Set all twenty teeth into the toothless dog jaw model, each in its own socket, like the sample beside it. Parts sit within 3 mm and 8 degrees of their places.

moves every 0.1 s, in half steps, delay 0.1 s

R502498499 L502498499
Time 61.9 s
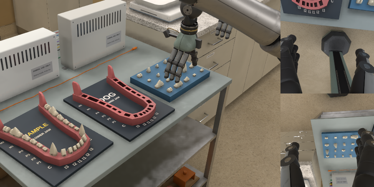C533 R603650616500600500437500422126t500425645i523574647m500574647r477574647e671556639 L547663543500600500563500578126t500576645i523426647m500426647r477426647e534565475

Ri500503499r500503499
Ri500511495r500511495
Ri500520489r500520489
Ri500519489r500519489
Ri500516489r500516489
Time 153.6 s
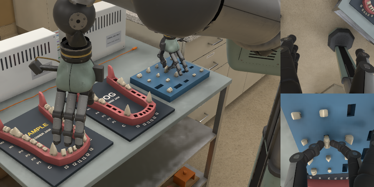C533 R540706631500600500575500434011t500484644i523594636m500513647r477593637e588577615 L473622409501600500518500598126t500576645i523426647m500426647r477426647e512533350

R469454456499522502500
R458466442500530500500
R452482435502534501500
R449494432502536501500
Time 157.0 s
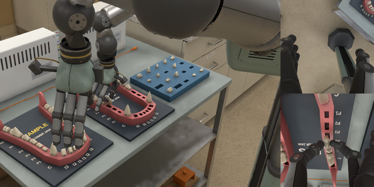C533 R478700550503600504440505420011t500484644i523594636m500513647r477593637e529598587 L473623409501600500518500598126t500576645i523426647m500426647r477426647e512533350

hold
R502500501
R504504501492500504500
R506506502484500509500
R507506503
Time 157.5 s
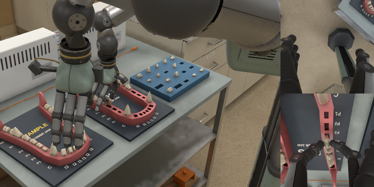C533 R478701550501600501440501420011t500484644i523594636m500513647r477593637e530598588 L473623408501600500518500598126t500576645i523426647m500426647r477426647e512533350

R506506502
R501508498
R501508498
R503508499
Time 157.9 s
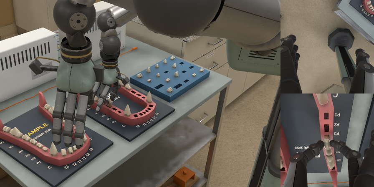C533 R478703550499600497440497420011t500484644i523594636m500513647r477593637e534599590 L473623409501600500518500598126t500576645i523426647m500426647r477426647e512533350

R502508501
R502508501
R504508501
R504508501
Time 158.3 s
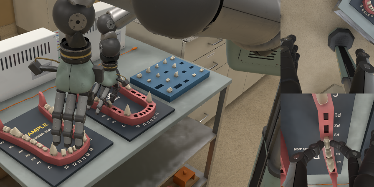C533 R478705550499600497440497420011t500484644i523594636m500513647r477593637e534600590 L473623409501600500518500598126t500576645i523426647m500426647r477426647e512533350

R502508501
hold
hold
hold
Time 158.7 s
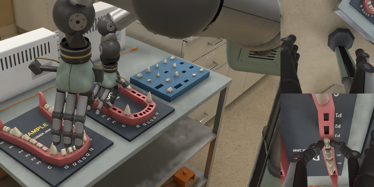C533 R478706550499600497440497420011t500484644i523594636m500513647r477593637e534601589 L473623409501600500518500598126t500576645i523426647m500426647r477426647e512533350

Rt500501500m500498500
R502498501t500501500m500499500
Rt500499500m500501500
hold
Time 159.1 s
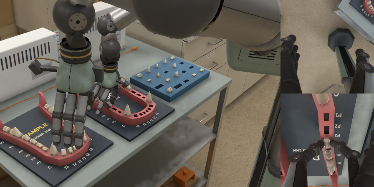C533 R478706550499600497440497420012t500484645i523594636m500513647r477593637e534601589 L473623409501600500518500598126t500576645i523426647m500426647r477426647e512533350

R502496501t500498500m500501500
R502492501t500498500m500501500
R502484501t500497500m500502500
R505476504t500498500i500504497m500503500r500505497
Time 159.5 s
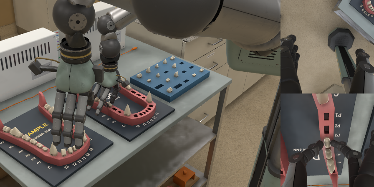C533 R478705550499600497440497420015t500482645i523594636m500515647r477593637e534600589 L473623409501600500518500598126t500576645i523426647m500426647r477426647e512533350

R513464516499506502500i500506495r500507495
R522458532500514500500i500507494r500507494
R537468556500524500500i500505496r500505496
R549482574500530500500i500504497
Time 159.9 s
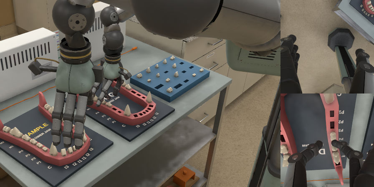C533 R481698555498600497435497424019t500481645i523600631m500517647r477599632e537597594 L473623409501600500518500598126t500576645i523426647m500426647r477426647e512533350

R558494586500534500500r500502498
R558498590500538500500e565474543
R560500591501538498500
R559498588501536498500
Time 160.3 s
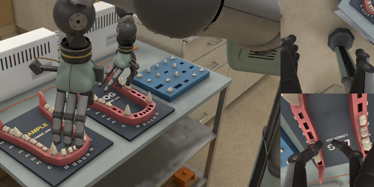C533 R493697574498600498417497444019t500481645i523603629m500517647r477602630e552592604 L473623409501600500518500598126t500576645i523426647m500426647r477426647e512533350

R558498586500536500500
R559498588500536500500
R559498588500538500500
R559498588500538500500
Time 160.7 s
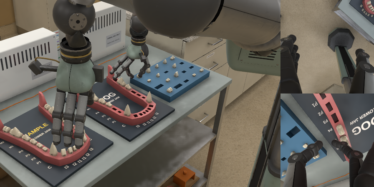C533 R506697594498600499405498469019t500481645i523603629m500517647r477602629e566587611 L473623409501600500518500598126t500576645i523426647m500426647r477426647e512533350

R560498591503536499500
R557498588503536499500
R557498588500538500500
R559498588500536500500
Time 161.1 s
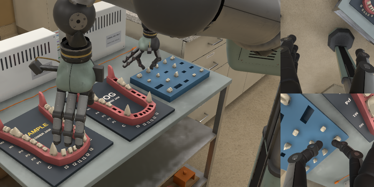C533 R518697613499600500400499497019t500481645i523603629m500517647r477602629e578581614 L473623409501600500518500598126t500576645i523426647m500426647r477426647e512533350

R559498588500536500500
R560498586500538500500
R558498586501536498500
R557498588501536498500
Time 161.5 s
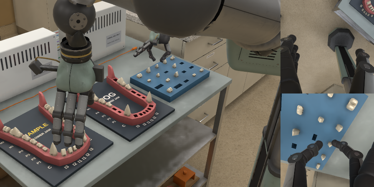C533 R530697633499600499403499525019t500481645i523603629m500517647r477602629e585577615 L473622409501600500518500598126t500576645i523426647m500426647r477426647e512533350

R557498588502536501500
R559498588502538501500
R556500583501536498500
R552504577501532498500
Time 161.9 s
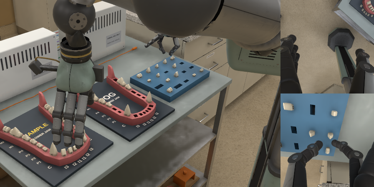C533 R542697653500600500414500551019t500481645i523603629m500517647r477602629e587576615 L473622409501600500518500598126t500576645i523426647m500426647r477426647e512533350

R541514560500526500500e474524495
R530522541502518501500
R514520520502508501500
R507516505
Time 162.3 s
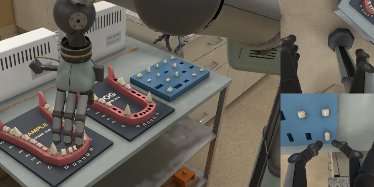C533 R550701665500600500424500565019t500481645i523603629m500517647r477602629e583581615 L473622409501600500518500598126t500576645i523426647m500426647r477426647e512533350

R503506499
hold
hold
hold
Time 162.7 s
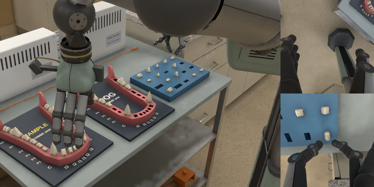C533 R550703666500600500424500565019t500481645i523603629m500517647r477602629e581584614 L473623409501600500518500598126t500576645i523426647m500426647r477426647e512533350

hold
hold
R500496496
R500496496500502500500
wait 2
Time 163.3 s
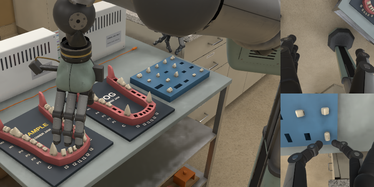C533 R550703665500600500424500565019t500481645i523603629m500517647r477602629e581584614 L473622409501600500518500598126t500576645i523426647m500426647r477426647e512533350

R499510497
R497524497
R499530497
R501528498t500501500m500497499
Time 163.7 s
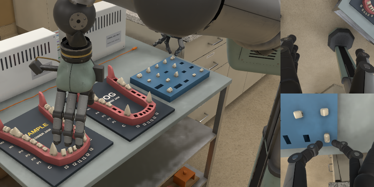C533 R550705665500600500424500566019t500481645i523603629m500517647r477602629e579586613 L473622409501600500518500598126t500576645i523426647m500426647r477426647e512533350

R501522496t500504500m500494499
R503512497
R503504499t500504500m500495500
Rt500499500m500501500
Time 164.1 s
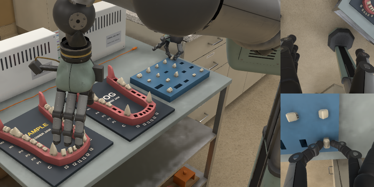C533 R550711665500600499424500565012t500483645i523603629m500513646r477602629e576591611 L473623409501600500518500598126t500576645i523426647m500426647r477426647e512533350

Rt500502499i500499501m500497498r500498502
Ri500497503r500496504
Rt500503499i500496503m500496499r500495505
Ri500496503
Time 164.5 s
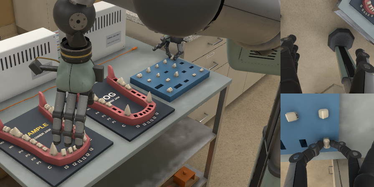C533 R550711665500600500424500566011t500483644i523602630m500512646r477601631e576591611 L473623409501600500518500598126t500576645i523426647m500426647r477426647e512533350

Ri500497502r500498501
Ri500495504
Rr500499501
Rr500497503
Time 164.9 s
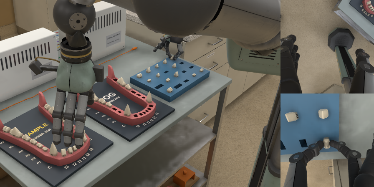C533 R550711665500600500424500566011t500484644i523596634m500512646r477596634e576591611 L473623409501600500518500598126t500576645i523426647m500426647r477426647e512533350

hold
Rr500500499
hold
hold
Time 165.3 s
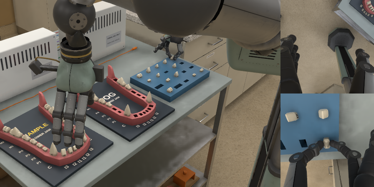C533 R550711665500600500424500566011t500484644i523593637m500512646r477594636e576591611 L473623409501600500518500598126t500576645i523426647m500426647r477426647e512533350

R501496498
R501492498
R501486498
R501480498
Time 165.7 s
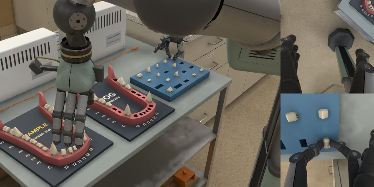C533 R549710665500600500424500565011t500484644i523593637m500512646r477592638e576591612 L473623409501600500518500598126t500576645i523426647m500426647r477426647e512533350

R501474498
R500470494
R496458483500494500500
R489448472500486500500
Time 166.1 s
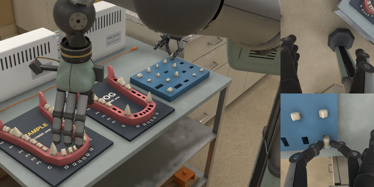C533 R549706665500600500424500566011t500484644i523593637m500512646r477592638e579586613 L473622409501600500518500598126t500576645i523426647m500426647r477426647e512533350

R476452455500478500500
R468466437499470497500
R465482429499466497500
R462492426498464499500
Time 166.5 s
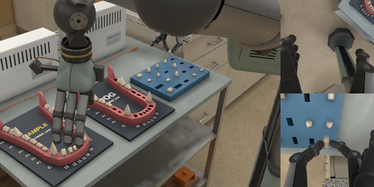C533 R544697656501600500415501553011t500484644i523593637m500512646r477592638e586577615 L473622409501600500518500598126t500576645i523426647m500426647r477426647e512533350

R460498425498464499500
R460500425498464499500
R462500426498464499500
R462498426500464500500
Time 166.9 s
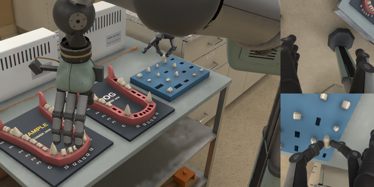C533 R536696640501600499404502528011t500484644i523593637m500512646r477592638e586576616 L473623409501600500518500598126t500576645i523426647m500426647r477426647e512533350

R462498426501464498500
R462498426499464497500
R460498425498464499500e471510498
R460498425500464500500
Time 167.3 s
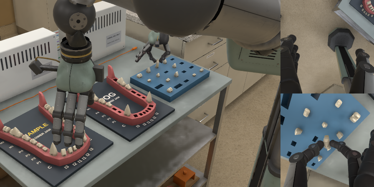C533 R527696624503600500400503501011t500484644i523593637m500512646r477592638e583578615 L473622409501600500518500598126t500576645i523426647m500426647r477426647e512533350

R460498425501464498500
R462500424501464498500
R460498425500464500500
R462498426501464498500
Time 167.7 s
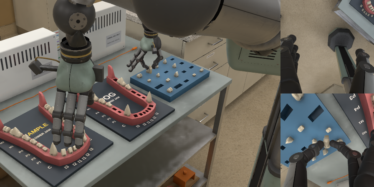C533 R519696610503600501403504476011t500484644i523593637m500512646r477592638e576581614 L473623409501600500518500598126t500576645i523426647m500426647r477426647e512533350

R462498426501464498500
R460498425501464498500
R462500426500464500500
R465504429500466500500
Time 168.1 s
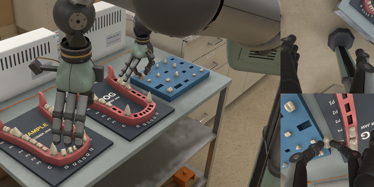C533 R509696592504600503415505448011t500484644i523593637m500512646r477592638e566586611 L473623409501600500518500598126t500576645i523426647m500426647r477426647e512533350

R471512440501472498500
R477518457501480498500e456518479
R488516476500488500500
R495512490499494502500
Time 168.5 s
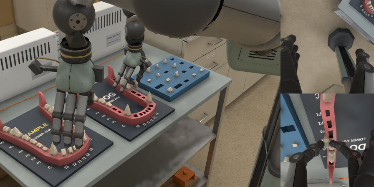C533 R503699579504600504428506431011t500484644i523593637m500512646r477592638e557591607 L473623409501600500518500598126t500576645i523426647m500426647r477426647e512533350

hold
hold
R503498499
hold
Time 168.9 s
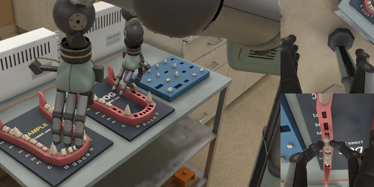C533 R502700578503600504430505429011t500484644i523593637m500512646r477592638e556592606 L473623409501600500518500598126t500576645i523426647m500426647r477426647e512533350

hold
hold
R502500501
R504500501
hold
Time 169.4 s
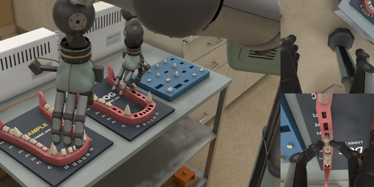C533 R502700578503600504429505429011t500484644i523593637m500512646r477592638e556592606 L473623409501600500518500598126t500576645i523426647m500426647r477426647e512533350

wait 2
R500500500
R502504501500502500500
R503506499
R503506499
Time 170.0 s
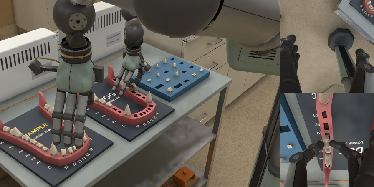C533 R502701578504600504429505430011t500484644i523593637m500512646r477592638e556592606 L473623409501600500518500598126t500576645i523426647m500426647r477426647e512533350

R503506499
R502508501
R502508501
R503508499
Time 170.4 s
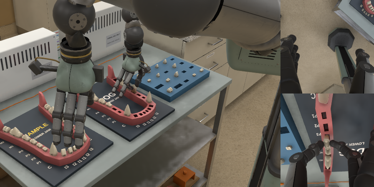C533 R502703578504600504429505430011t500484644i523593637m500512646r477592638e555593606 L473623409501600500518500598126t500576645i523426647m500426647r477426647e512533350

R503508499
R503510499
R501510498
R500508500
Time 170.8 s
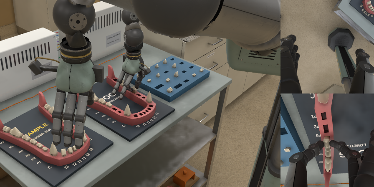C533 R502705578504600504429505430011t500484644i523593637m500512646r477592638e555594605 L473623409501600500518500598126t500576645i523426647m500426647r477426647e512533350

R502506501
hold
hold
hold
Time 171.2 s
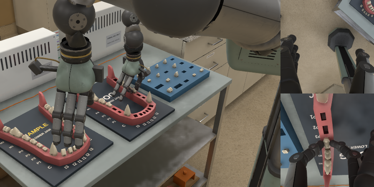C533 R502707578504600504429505430011t500484644i523593637m500512646r477592638e555595605 L473623409501600500518500598126t500576645i523426647m500426647r477426647e512533350

Rt500501500m500498499r500503498
R503498499t500499500m500499500r500501500
Rm500501500
Rt500499500
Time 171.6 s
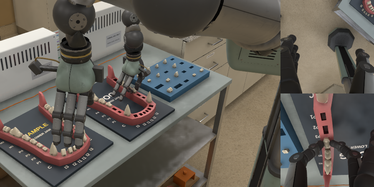C533 R502707578504600504429505430011t500484644i523593637m500513646r477593637e555595605 L473623409501600500518500598126t500576645i523426647m500426647r477426647e512533350

R500496500t500499500m500501500
R500492500t500498500m500502500
R502484501
R504476500500498500500i500504497m500503500r500505497
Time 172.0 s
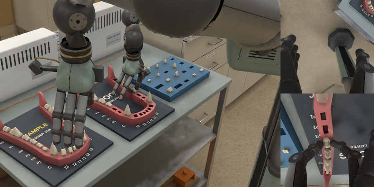C533 R502706578504600504429505430014t500482645i523593637m500514646r477593637e555595605 L473623409501600500518500598126t500576645i523426647m500426647r477426647e512533350

R507462503500492500500i500507495m500503500r500507494
R512454509500486500500i500507494r500507494
R520464514497478501500i500505496
R527480519497470501500i500504497r500507494
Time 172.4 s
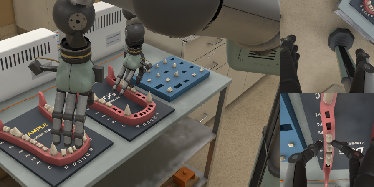C533 R503699579503600504433505426018t500481645i523599632m500517646r477597634e557591607 L473623409501600500518500598126t500576645i523426647m500426647r477426647e512533350

R532490523498466499500
R531496525500464500500r500504496
R531500525500462500500
R534500523498462499500
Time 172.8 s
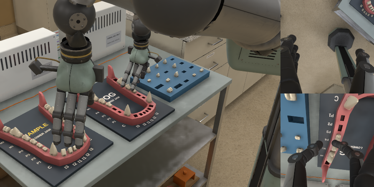C533 R509696584502600503453504412019t500481645i523602629m500518646r477602630e564587611 L473623409501600500518500598126t500576645i523426647m500426647r477426647e512533350

R532498523497464501500
R533498525499464502500
R533498525500464500500
R532498523498462499500
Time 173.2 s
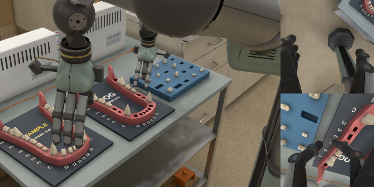C533 R515696589501600503476503403019t500481645i523603629m500518646r477602629e572583613 L473623409501600500518500598126t500576645i523426647m500426647r477426647e512533350

R532498523498462499500
R531498525498464499500
R531498525498464499500
R532498523499464502500
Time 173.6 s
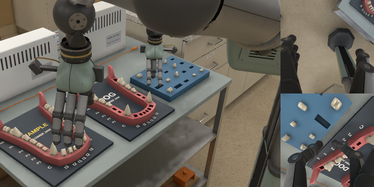C533 R522696595501600502508502400019t500481645i523603629m500518646r477602629e578580615 L473623409501600500518500598126t500576645i523426647m500426647r477426647e512533350

R534500523499462502500
R534498523498462499500
R531498525498464499500
R531498525500464500500
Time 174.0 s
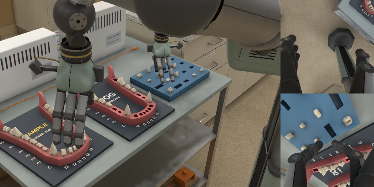C533 R529696600500600501536501407019t500481645i523603629m500518646r477602629e584576616 L473623409501600500518500598126t500576645i523426647m500426647r477426647e512533350

R532498523500462500500
R532498523498462499500
R532502523498464499500
R530508522500468500500
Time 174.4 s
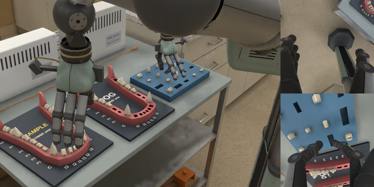C533 R536696606500600500560500420019t500481645i523603629m500518646r477602629e589573616 L473623409501600500518500598126t500576645i523426647m500426647r477426647e512533350

R524518515500474500500
R515526510500482500500
R507524505500490500500
R504518501
